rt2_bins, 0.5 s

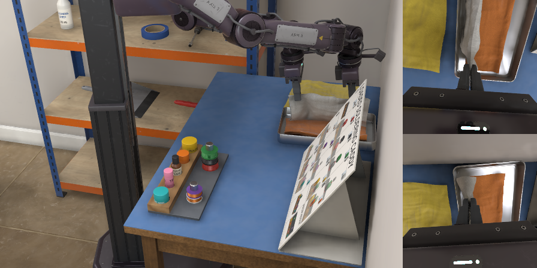R 634 -20 879, 15 -3 -99, -22 -98 0, 2. L 470 16 878, 15 -3 -99, -22 -98 0, 2. Base. Camera 211 -1561 1755, -3 84 -54, 100 0 -4

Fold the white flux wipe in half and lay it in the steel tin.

0 123 110 113 128 128 128 247 124 110 113 128 128 128 247 128 128 128
